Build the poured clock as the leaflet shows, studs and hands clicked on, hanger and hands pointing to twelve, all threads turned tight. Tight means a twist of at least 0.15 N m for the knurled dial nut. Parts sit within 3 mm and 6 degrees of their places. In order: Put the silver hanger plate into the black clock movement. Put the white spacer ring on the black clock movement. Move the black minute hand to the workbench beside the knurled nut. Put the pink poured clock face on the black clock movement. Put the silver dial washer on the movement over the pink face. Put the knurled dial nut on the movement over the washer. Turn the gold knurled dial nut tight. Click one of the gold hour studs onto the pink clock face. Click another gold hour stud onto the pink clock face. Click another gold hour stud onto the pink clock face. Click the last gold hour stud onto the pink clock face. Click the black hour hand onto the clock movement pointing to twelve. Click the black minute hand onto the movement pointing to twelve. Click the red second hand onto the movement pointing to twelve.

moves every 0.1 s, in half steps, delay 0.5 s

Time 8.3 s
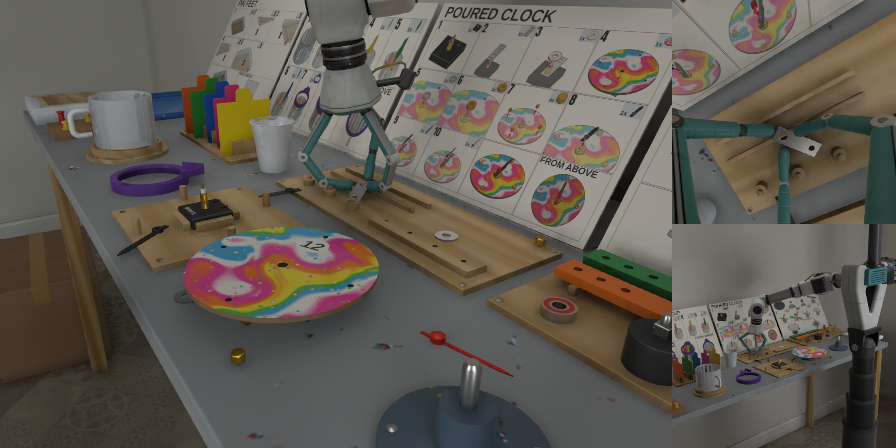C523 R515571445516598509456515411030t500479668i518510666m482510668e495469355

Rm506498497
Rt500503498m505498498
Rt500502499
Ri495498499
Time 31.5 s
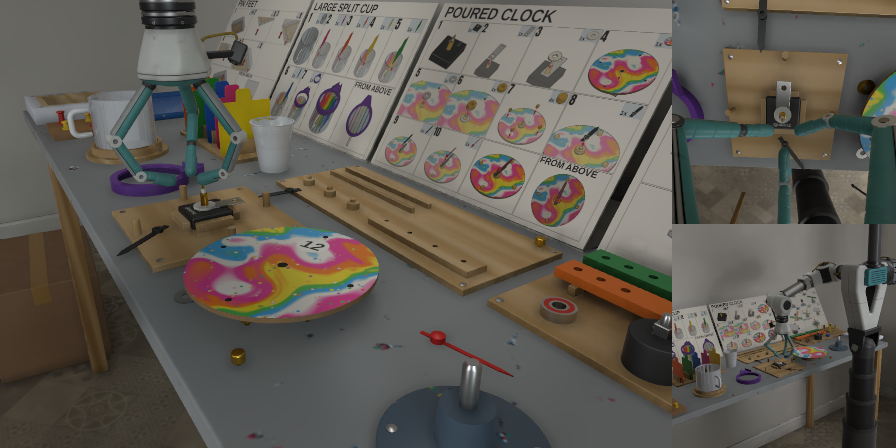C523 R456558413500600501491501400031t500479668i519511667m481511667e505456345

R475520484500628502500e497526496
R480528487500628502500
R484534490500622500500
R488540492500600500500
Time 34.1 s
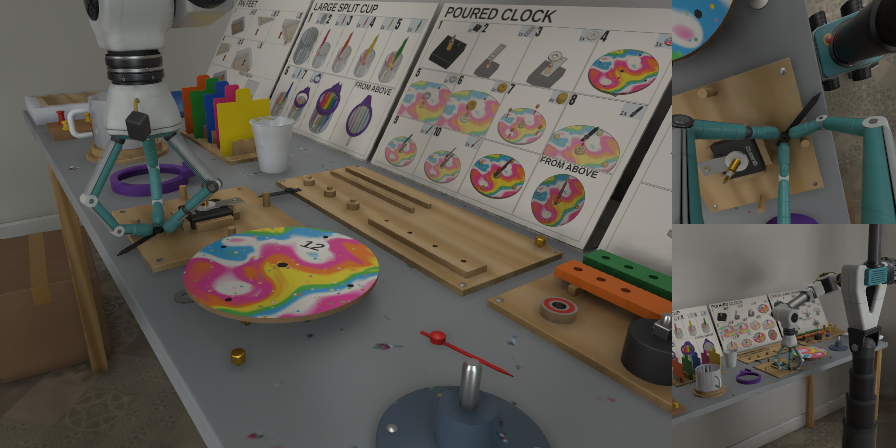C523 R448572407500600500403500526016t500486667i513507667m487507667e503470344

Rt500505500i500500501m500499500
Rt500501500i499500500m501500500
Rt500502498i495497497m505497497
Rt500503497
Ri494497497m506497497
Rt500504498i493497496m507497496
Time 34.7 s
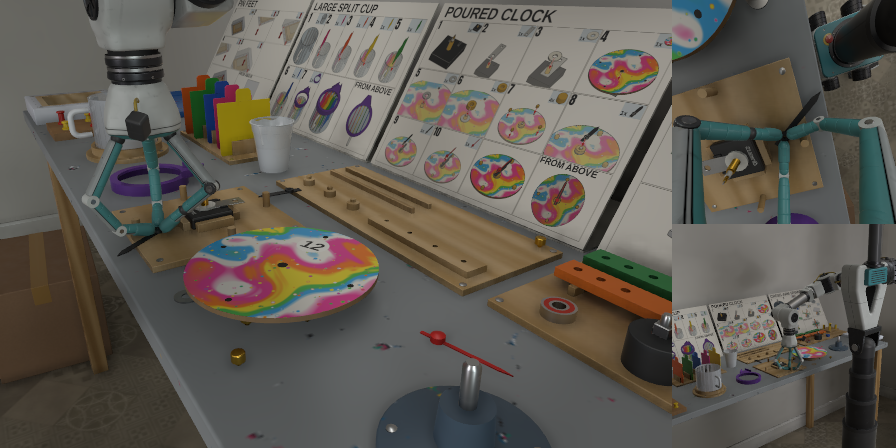C523 R448572407500600500403500526008t500492668i510506668m490506668e503470344

Ri493496496m508496496
Rt500505498i492496496
Rt500505497m508496495
hold
R500490500500498500500
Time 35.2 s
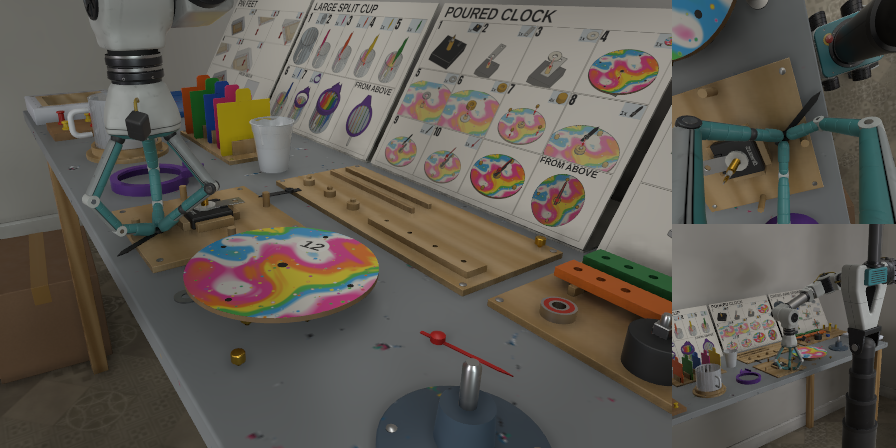C523 R448572406500600500403500526007t500493666i510505667m490505668e503470344

R502470500500492500500
R520448499500474500500
R552434497500446500500
R586438494500418500500
R614452491500396500500
R626470489500384500500t500506497i491495495m510495495
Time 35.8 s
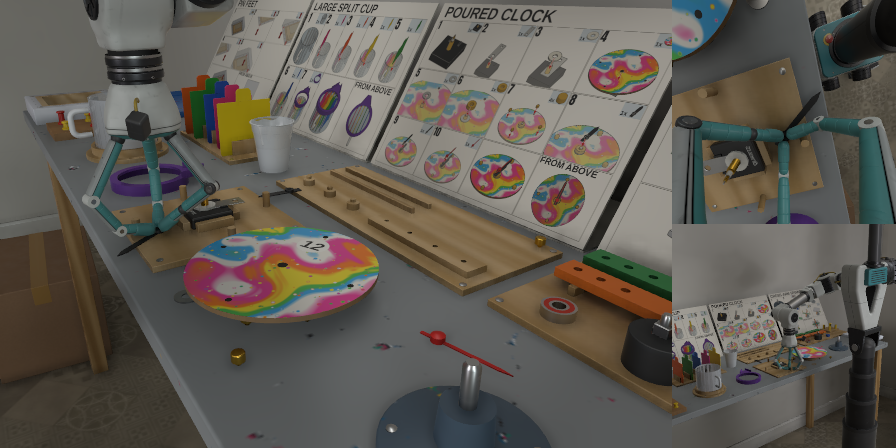C523 R448572406500600500403500525007t500493666i510505667m490505668e503469344

R632484490500376498500t500507496i490494494m511494494
R634496490500374498500i488494493m512494493e530474438
R638506489500374498500
R630522491500380498500
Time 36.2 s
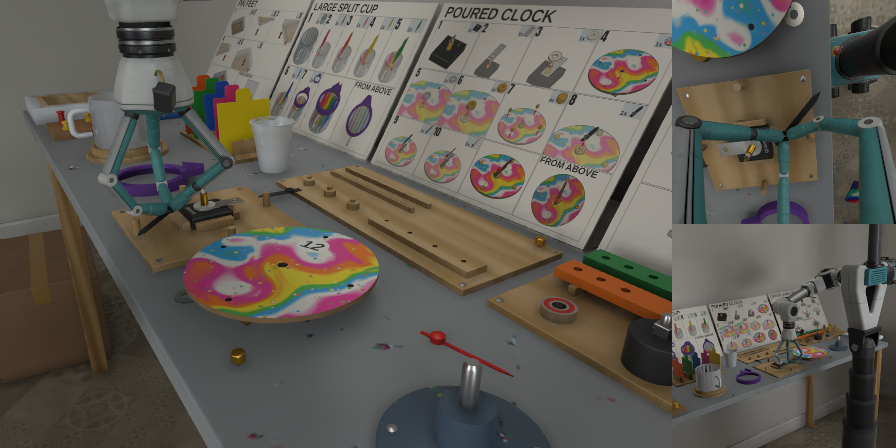C523 R456563406500600500400500497007t500493666i510505667m490505668e508462338

R614540491500392498500
R584554492500416498500
R552558495500444498500
R524548498500468498500
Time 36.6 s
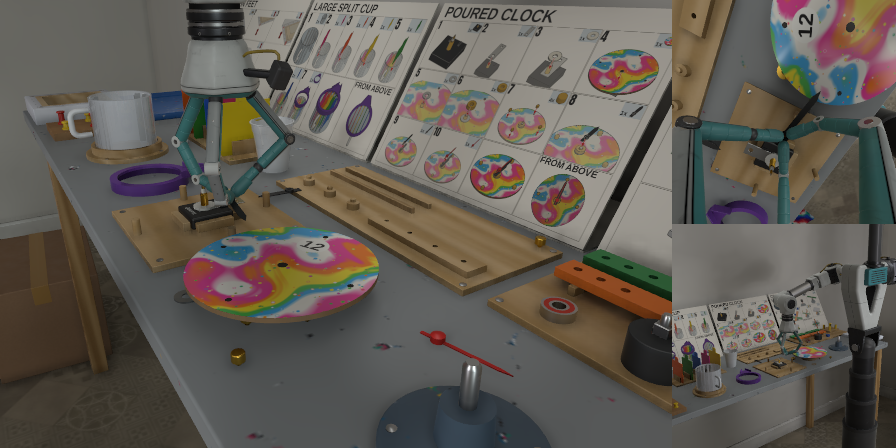C523 R477561404500600500422500438007t500493666i510505667m490505668e513457328

R508530501i490495494m510495494
Rt500505497i492496495m509496495
hold
hold
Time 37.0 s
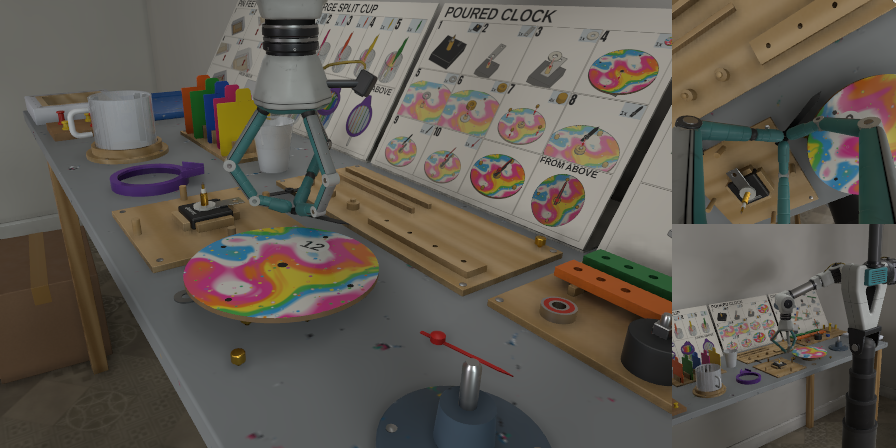C523 R494567403500600500465500406007t500493666i510505667m490505668e515460324

hold
hold
R498502500
R498508500
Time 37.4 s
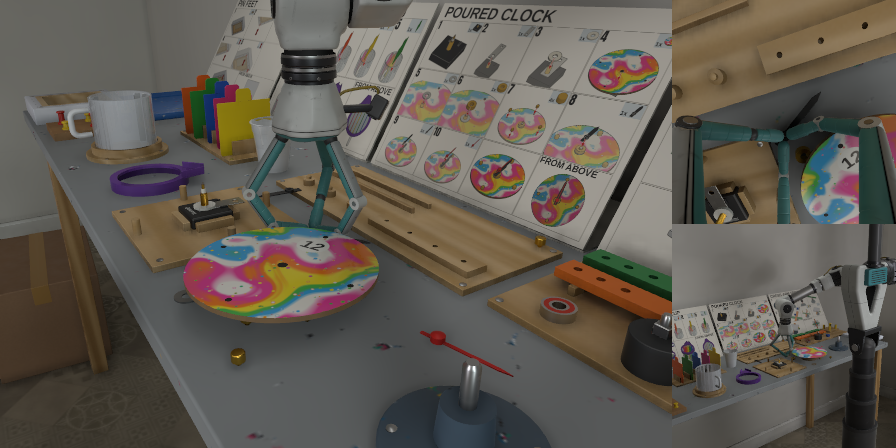C523 R496572403501600500474500403007t500493666i510505667m490505668e514462324

R498512500
R498514500
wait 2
R498498500
Ri491495495m509495495
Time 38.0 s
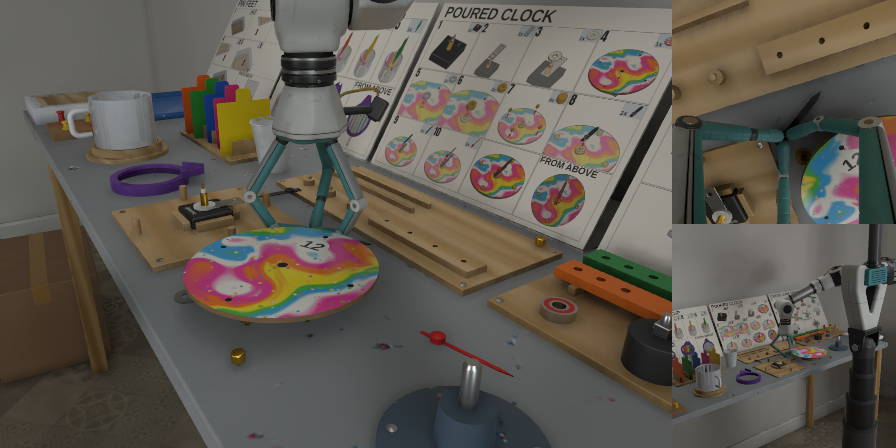C523 R496573403501600500474500403007t500493666i510505667m490505668e514463324

hold
hold
hold
hold
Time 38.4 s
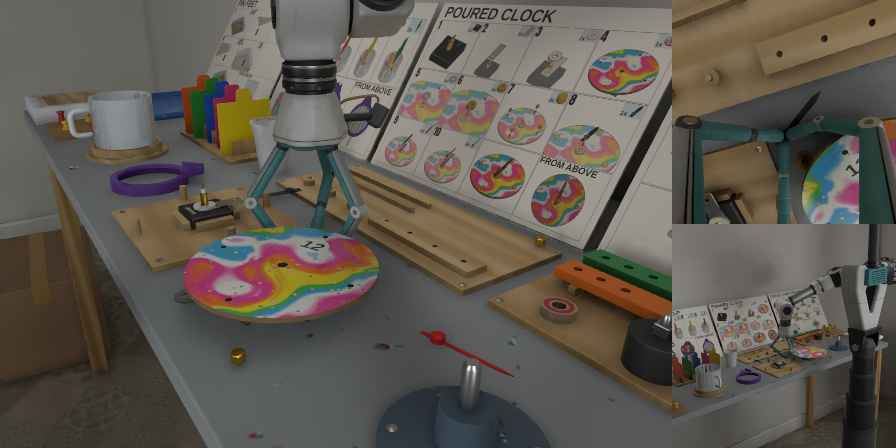C523 R496574403501600500474500403007t500493666i510505667m490505667e514464325

R496498501m509496495
Rt500502499i496498498m504498498
Rt500499500i500500501m500500501
Ri501501500m499500500
Rt500498500i502501500m498501500
Rt500497500i503502500m497502500
Rt500494501m497502500
hold
Ri501501500
Rm500501500
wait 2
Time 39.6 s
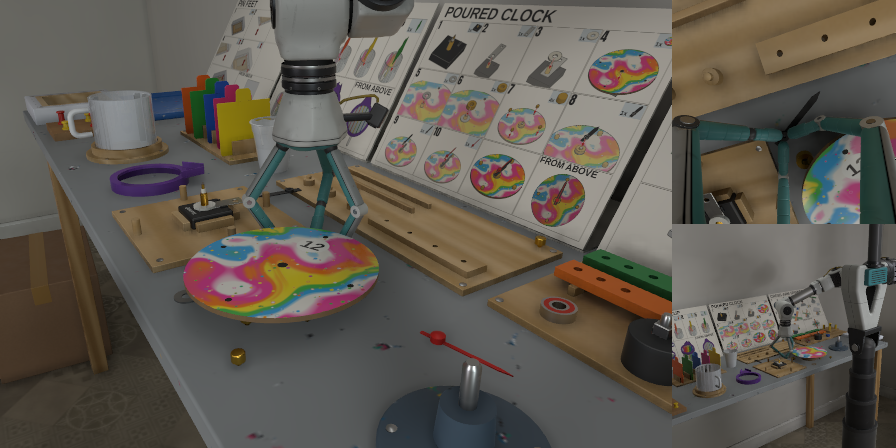C523 R496574403501600500474500403013t500489666i512506668m488506668e514464325

R496480499506500497500
R495462495513500492500
R494448489522500484500
R492444479531498477500
R486446464536498474500
R482446450538498473500
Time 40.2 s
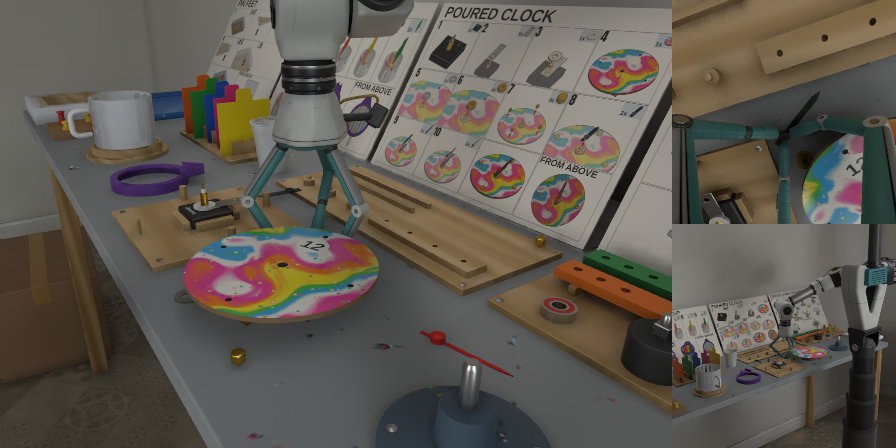C523 R496574403501600501474501403018t500485667i513508668m487508668e514464324

R475444423533498478500
R471444401524498484500e516462390
R471452389504496497500
R474464393485496509500
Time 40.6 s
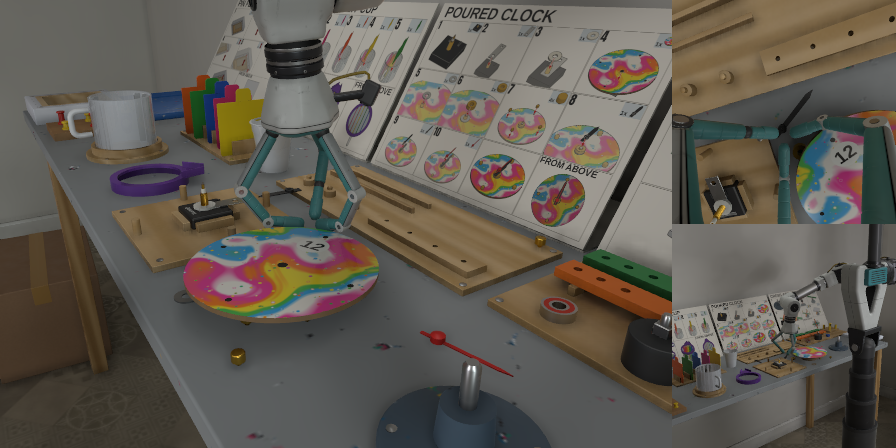C523 R496566401511598514476517404018t500485667i513508668m487508668e517457316

R481474410469498519500
R486482429462498525500
R489486447460498529500
R491488457462498529500
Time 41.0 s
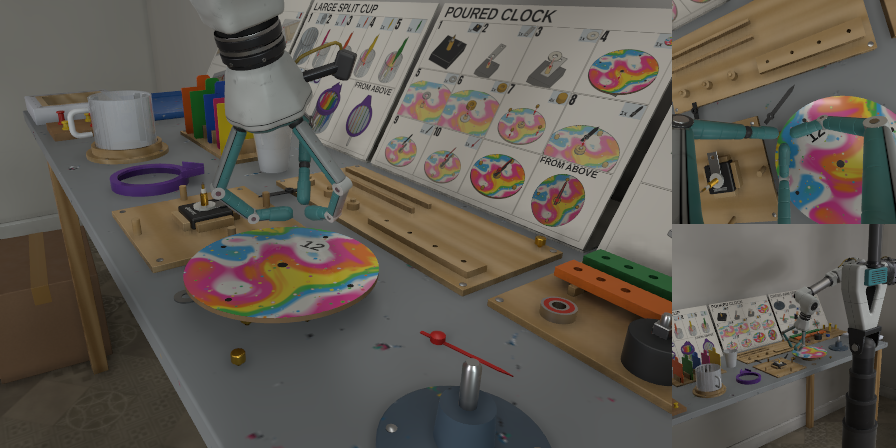C523 R493558389520594528479533408018t500485667i513508668m487508668e520451300

R493492471471500521500
hold
hold
hold
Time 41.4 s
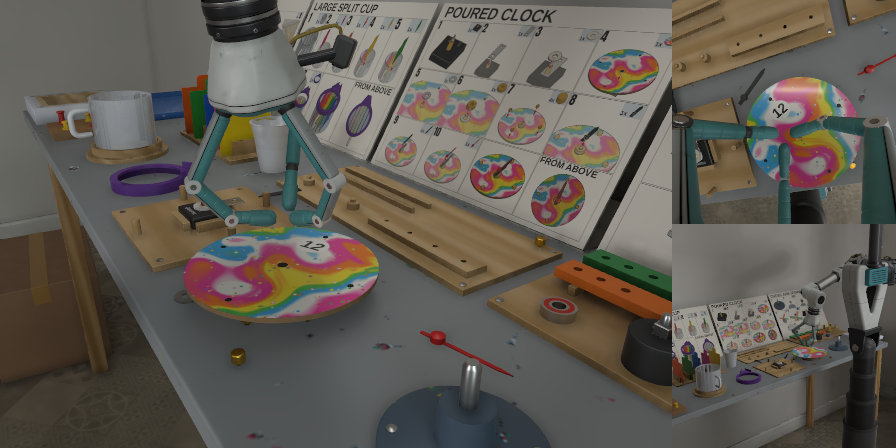C523 R490555375510599513478515404018t500485667i513508668m487508668e520447295

hold
hold
Rt500495504i503502503m496502503
Rt500471518i523514517m476513517
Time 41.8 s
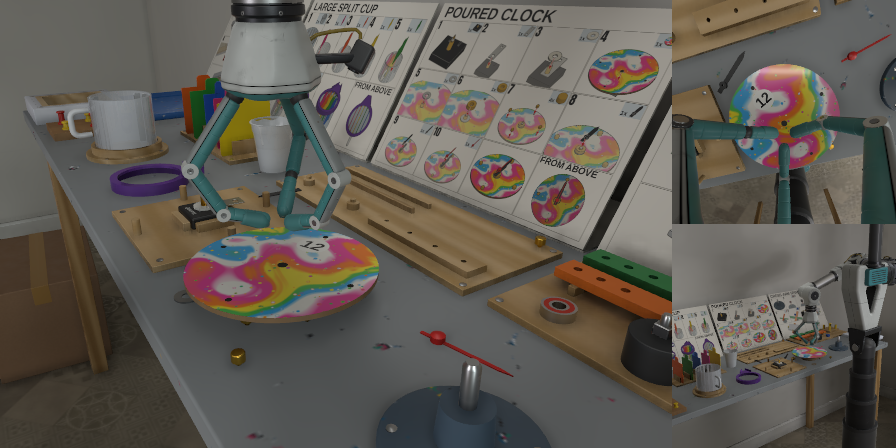C523 R489554371500600501477501403018t500485667i513508668m487508668e520447296

Rt500432524i558533523m442533523
Rt500410510i576543511m425544511
Rt500429494i563536495m437537495
Ri535520490m465520490
Rt500489496i513508494
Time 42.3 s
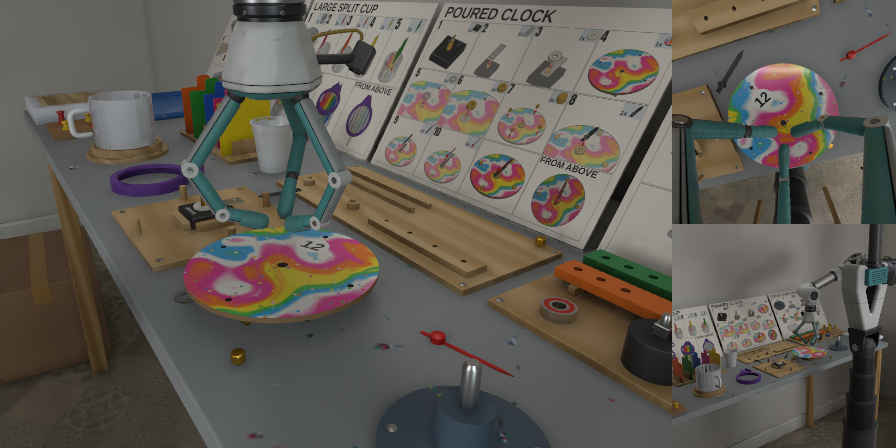C523 R489554371500600500477500403038t500474676i521512676m478512676e520447296

hold
hold
R498514502t500507502i494497502m505497502
R498530502t500513507i489494508m510494507e499510508
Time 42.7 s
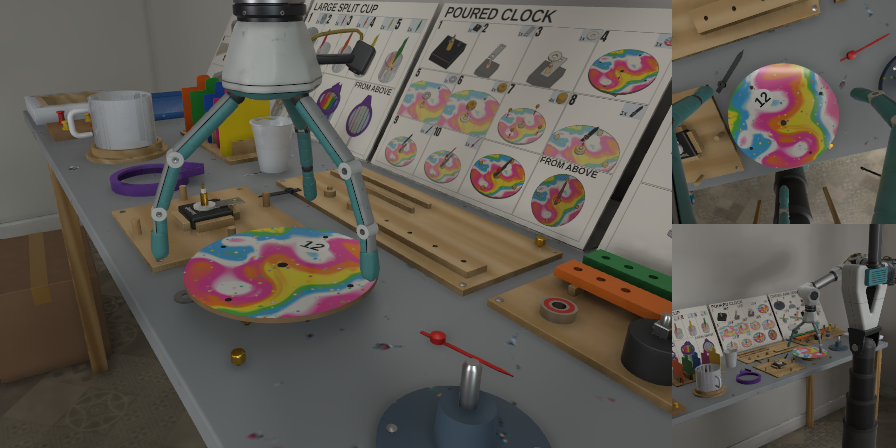C523 R489554371500600500477500403175t500380685i601558686m399558686e520447296

R498540502500498500500t500512507i489494509m510494508e499518508
R499540504t500501500i497498501m501500500
R498528502t500508503i489494505m510495504
R498516500500500500500t500503502i498499502m504498502
Rt500508504i492495505m510494506
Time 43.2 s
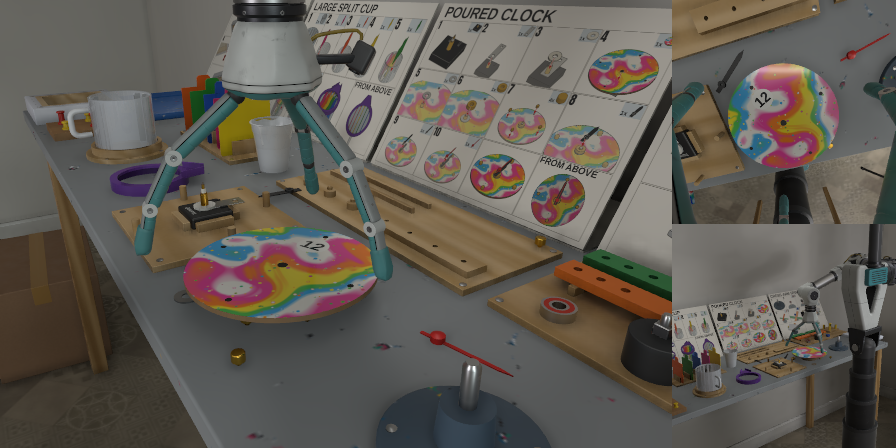C523 R489555371500600500477500403175t500380685i603560684m396560684e520448296

R496500501t500511504i487492505m513492506
Rt500514505i483490507m517490507
Rt500508503i489494504m511494504
Rt500490497i510507496m490506496
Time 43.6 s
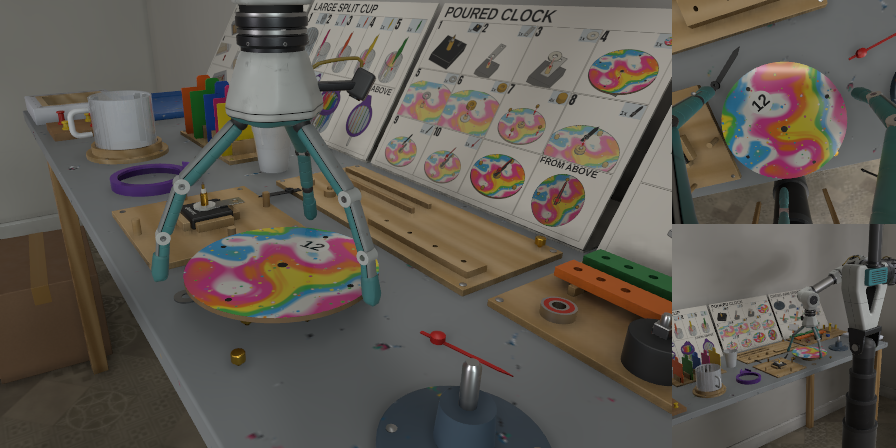C523 R489561371500600500478500402175t500391690i592553691m406554690e520450298

Rt500495498i483491506m518490506
Rt500504501i472484508m528484508
Rt500514504i465480508m535480508
Rt500516506i469485507m531484507
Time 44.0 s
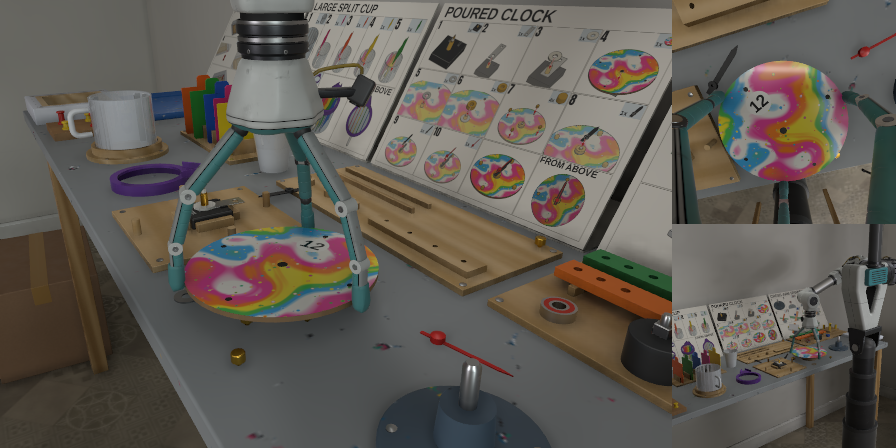C523 R489561371500600500478500402175t500400694i586549695m414549695e520450298

hold
Rt500516505i470485506
hold
hold
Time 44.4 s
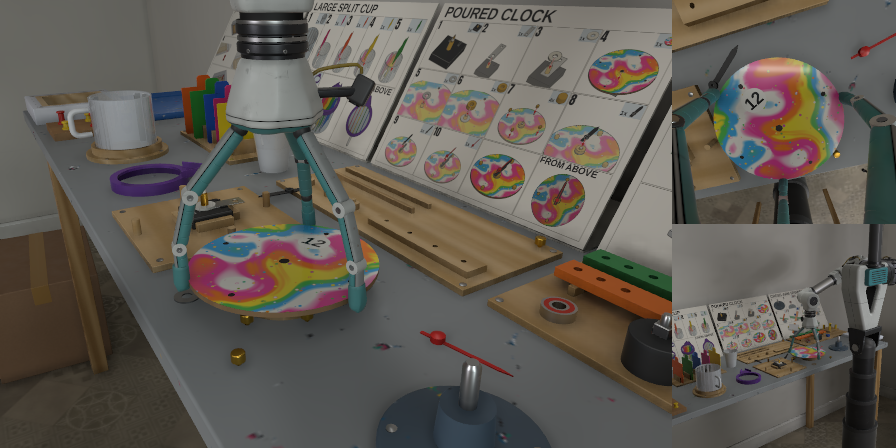C523 R489561371500600500478500402175t500393691i582546697m418546697e520450298

R498496500
R498490500
R498484500
R498478500
Ri471485506m529484506
R498486500
hold
Rt500517506
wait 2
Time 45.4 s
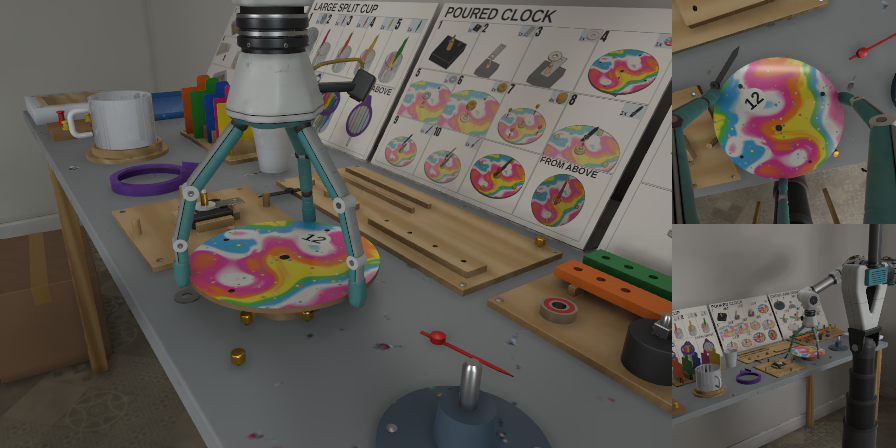C523 R489560371500600500478500402175t500393691i582546698m418546697e520449297

R493480505
R486464514500504500500
R470456541500510500500
R452458567500518500500
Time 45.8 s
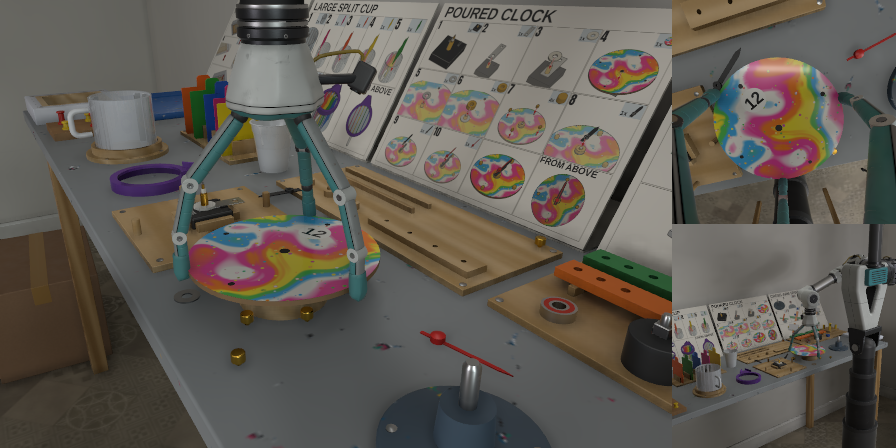C523 R489559371500600500478500402175t500393691i582546698m418545697e520449297

R436468592500526500500e490494597
R426478605500532500500e481498619
R419486611500536500500
R417492613500538500500t500518506i472485506m528483506
R417496613500538500500
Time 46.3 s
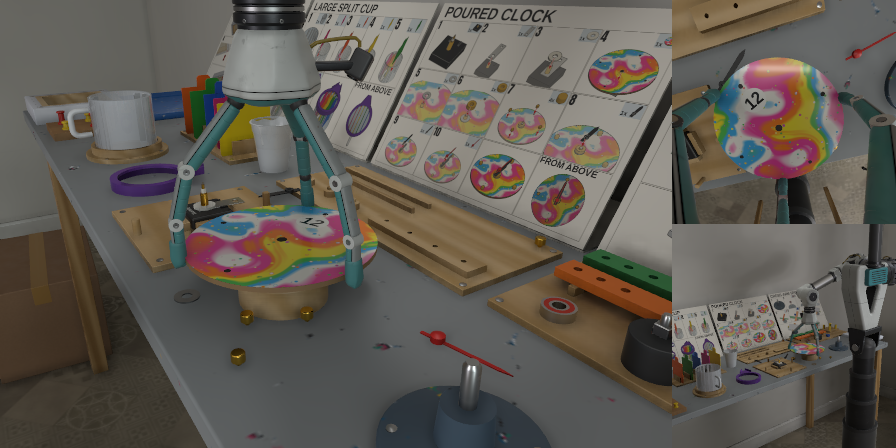C523 R487554374500600500475500403175t500393691i582546698m418545697e520447301

R419498611502536500500
R424500604502532500500
R432502592502526500500
R445506574502518500500
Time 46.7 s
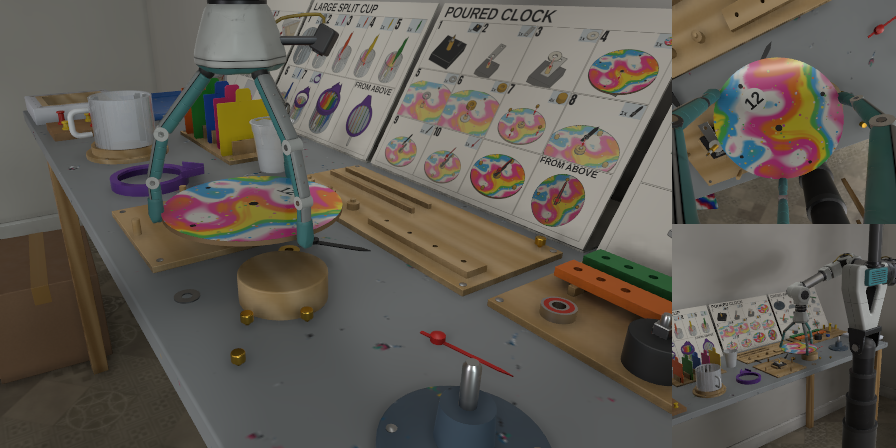C523 R477551390500600500460500409175t500393691i582546698m418545697e517447321

R459510556502512500500
R473514535
R485516519
R493516507
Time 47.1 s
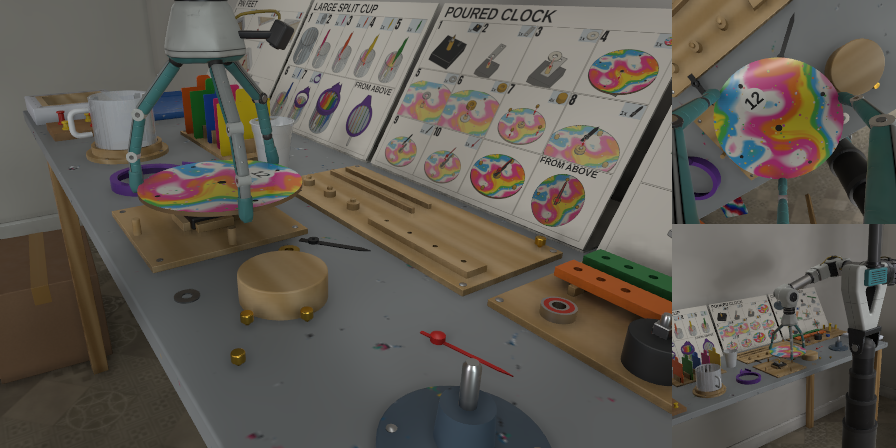C523 R465551406500600500443500418175t500393691i582546698m418545697e510450338

R496516501
Rt499519507i473484506m528485506
R498506500
hold
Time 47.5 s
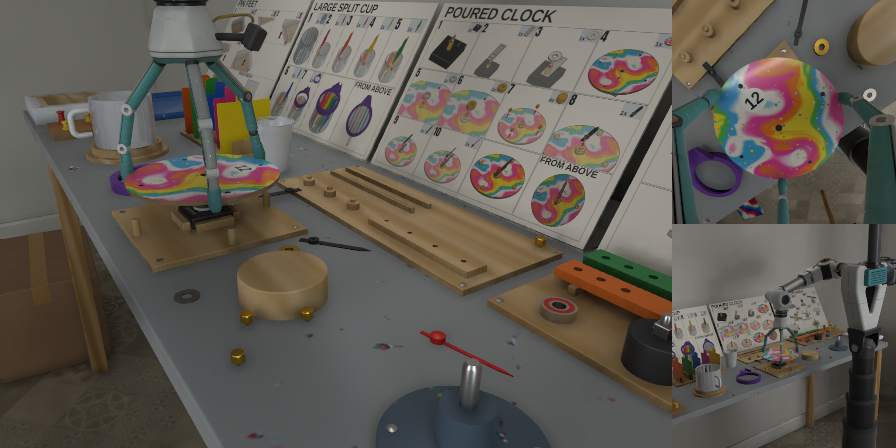C523 R459553415500600500438500422175t500393691i582546698m418545697e506453345

hold
R496498501
hold
hold
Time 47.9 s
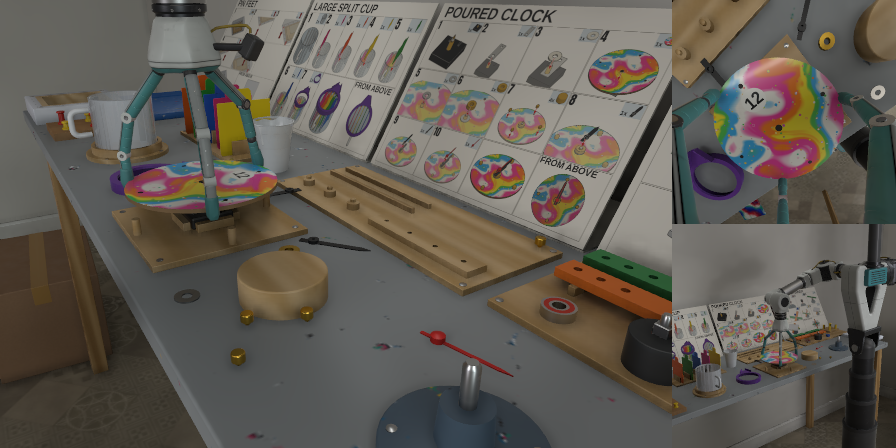C523 R459555415500600501438500422175t500393692i582545698m418545697e505454345

R496500499498500498500t499519506i473485506m527483506
R496504499
R496508499
R498498500500500500500t500510504i470485506m530485506
Rt500517508i468483499m528488498
hold
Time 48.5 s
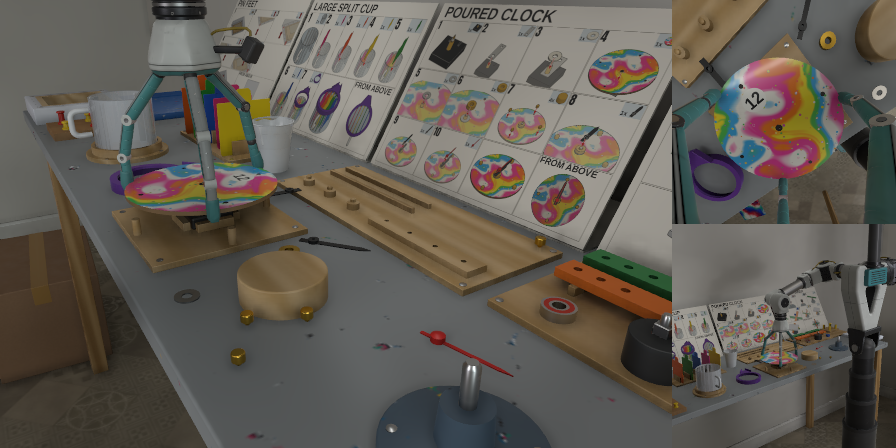C523 R459556415500600501438500422175t500394692i582545698m418545697e505454345

Rt500519504i480488496m517491496
Rt500518498i488493497m511492497
Rt500512498i497498499m503496499
R498498500500500500500t500506498i503502500m498499500
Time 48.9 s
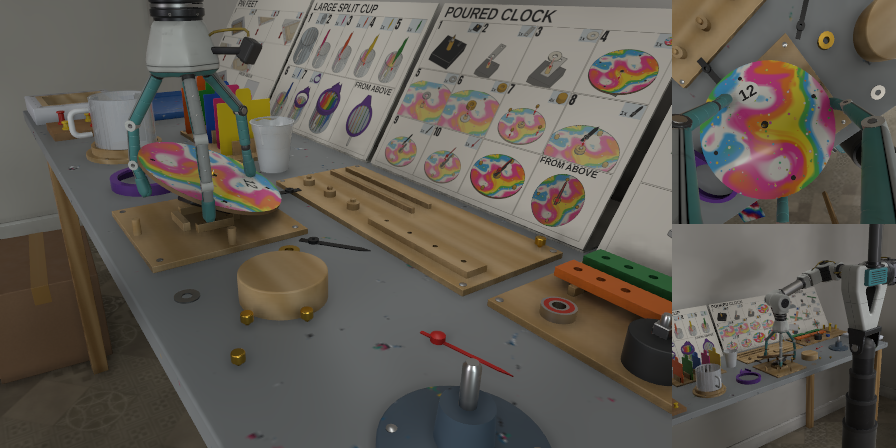C523 R459556415501600500438500422142t500406697i563536702m443531703e505454346

Rt500503500
Rt500510500i496498500m505496500
hold
Rt500509500i494497500m506496500
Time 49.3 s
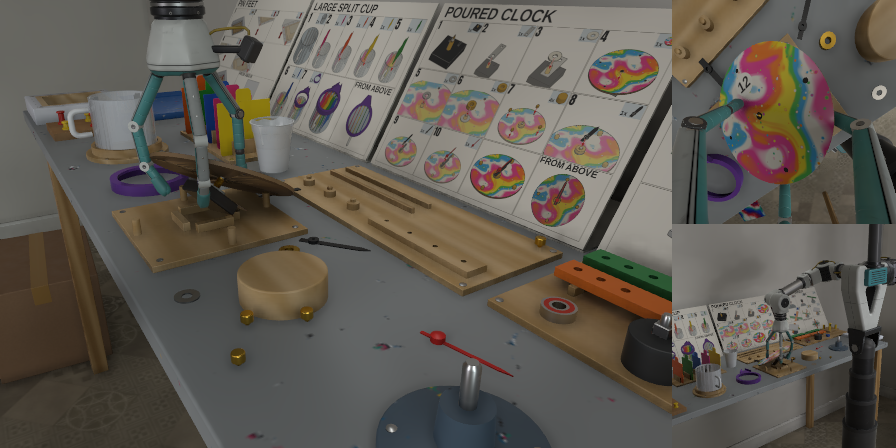C523 R459556415500600501438501422087t500428701i532519698m467521698e505454346

Rt500503500i499499500m502498500
Rt500498500i502501500m499500500
Rt500497500i503501500m497501500
Rt500497501i503501500m497501500
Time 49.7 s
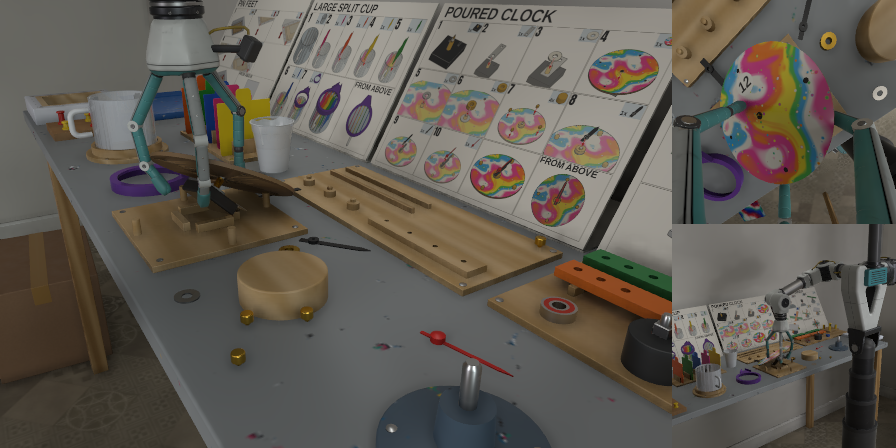C523 R459556416501600501438501422089t500430700i535520699m465522699e505454346

Rt500497500i503501500m497501500
Rt500498500i503502500m497502500
Rt500492500i511506500m489506500
Rt500485500i520511501m480510501
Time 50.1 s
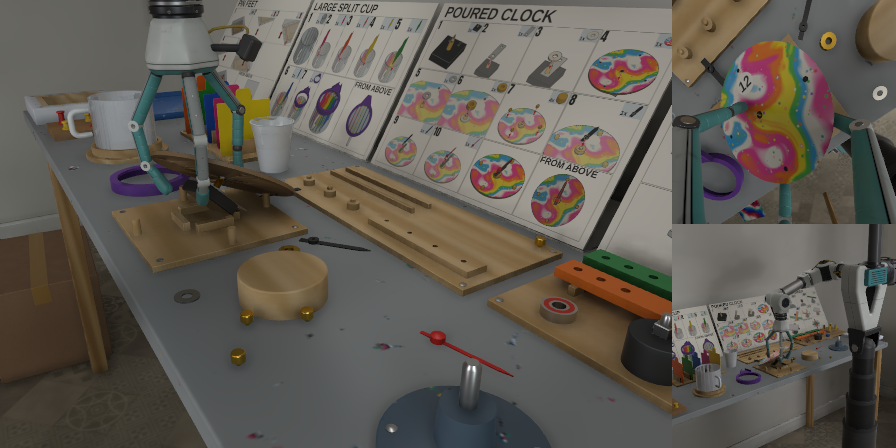C523 R459556415501600501438502422087t500430700i533520699m466522699e505454345

Rt500486500i524513501m477512501
Rt500495500i517509500
Rt500502500
Rt500505500
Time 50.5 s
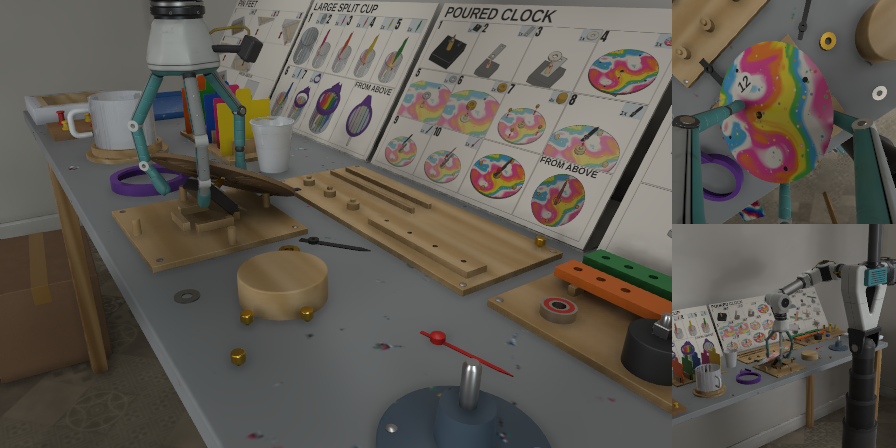C523 R459556415500600501438501422096t500426700i537522699m462524699e505454346

Rt500504500
Rt500504500i500501500m499500500
Rt500504500
Rt500504499
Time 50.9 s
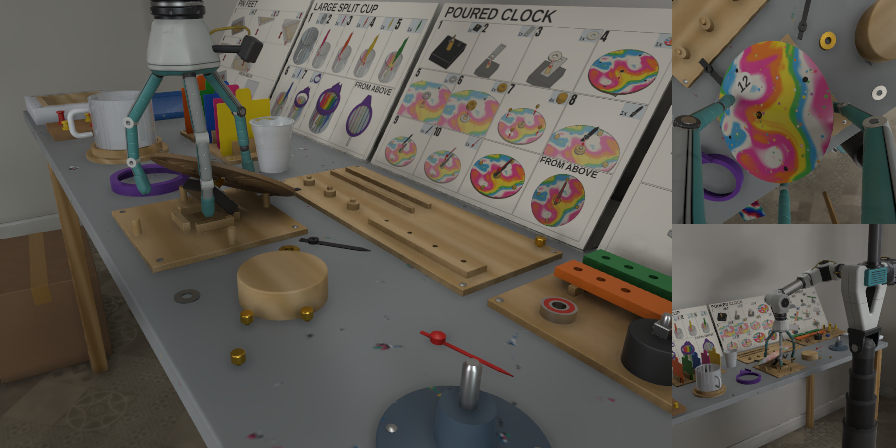C523 R459556415500600501438501422143t500412700i563536700m438536700e505454346

Rt500504499
Rt500504500
Rt500504500
hold
hold
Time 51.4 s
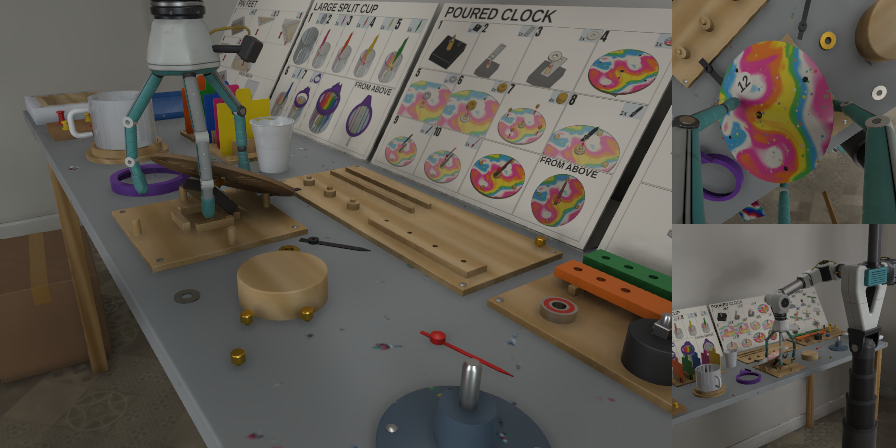C523 R459556415500600501438501422138t500422699i564537699m436537700e505454346

hold
Rt500498500i502501500m498501499
Rt500493500i507504500m493504499
Rt500487500i511506500m489507500
Rt500485500i514508500m486508500
Rt500484499i514508499m486508499
Rt500485496i514508496m487508496
Rt500484492i513507492m487508492
